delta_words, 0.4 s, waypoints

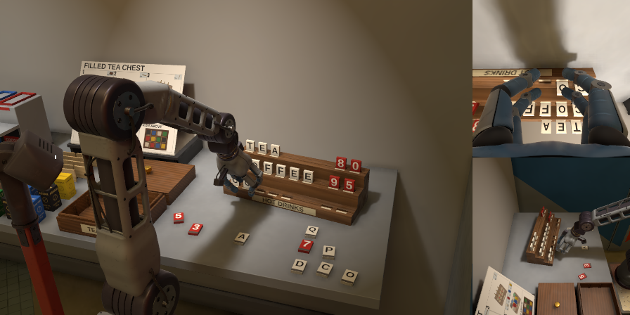R -11 660 1167, 25 89 39, -86 2 51, 34, tips 18 -25 147, 18 25 147, -18 25 146, -18 -25 147. Base. Camera 1510, -2 44 90, 100 6 0

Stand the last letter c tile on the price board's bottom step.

R right 68 up 20 near 130 tipnear 28 tipleft 3 open 1t500500500i500500500m500500500r500500500 B500500500
